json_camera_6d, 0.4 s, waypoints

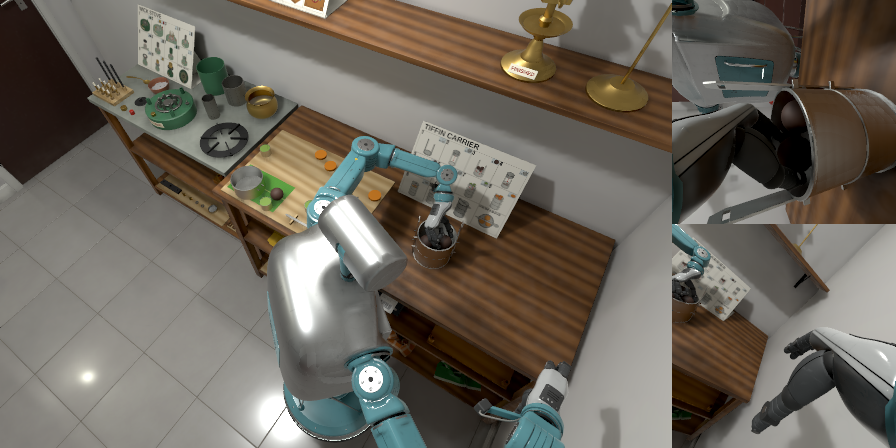R 408 334 812, 23 38 90, 66 -74 14, 96, tips 15 -12 123, 21 106 124, 4 106 125. L 365 57 1360, 45 82 35, 76 -56 33, 31, tips 15 -12 125, 15 -73 126, 6 -43 73. Base. Camera 1296, -5 -56 -83
{"right": {"position": [0.408, 0.334, 0.812], "rotation": [-0.714, -0.559, 0.422, 0.661, -0.737, 0.142], "gripper": 0.096, "thumb": [0.015, -0.012, 0.123], "index": [0.021, 0.106, 0.124], "middle": [0.004, 0.106, 0.125]}, "left": {"position": [0.365, 0.057, 1.360], "rotation": [-0.466, -0.114, 0.878, 0.760, -0.560, 0.330], "gripper": 0.031, "thumb": [0.015, -0.012, 0.125], "index": [0.015, -0.073, 0.126], "middle": [0.006, -0.043, 0.073]}, "base": [0.000, 0.000, 0.000]}

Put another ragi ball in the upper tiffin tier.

{"right": {"position": [0.407, 0.334, 0.812], "rotation": [-0.713, -0.559, 0.423, 0.661, -0.737, 0.142], "gripper": 0.096, "thumb": [0.015, -0.012, 0.123], "index": [0.021, 0.106, 0.124], "middle": [0.004, 0.106, 0.125]}, "left": {"position": [0.365, 0.056, 1.359], "rotation": [-0.493, -0.092, 0.865, 0.727, -0.590, 0.352], "gripper": 0.017, "thumb": [0.015, -0.016, 0.124], "index": [0.015, -0.070, 0.125], "middle": [0.006, -0.043, 0.072]}, "base": [0.000, 0.000, 0.000]}
